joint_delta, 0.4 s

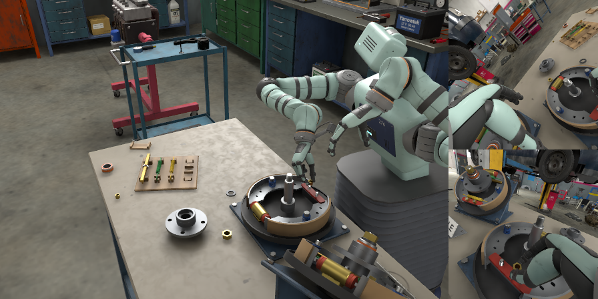R joints 101 38 -68 114 78 -70 114, 456 129 101, -19 49 -85, 93 38 0, 4, tips 14 27 105, 13 50 105, 6 38 54. L joints 114 97 -49 118 140 -119 92, 444 281 300, 0 1 -100, -100 0 0, 81, tips 13 10 103, 18 -89 104, 3 -90 105. Torso joints 138. Base. Camera 981 1012 814, -25 -82 -51, -95 30 -3

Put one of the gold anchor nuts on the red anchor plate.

R498503500503499501500496t500505499i500495499m500499502 B500500500
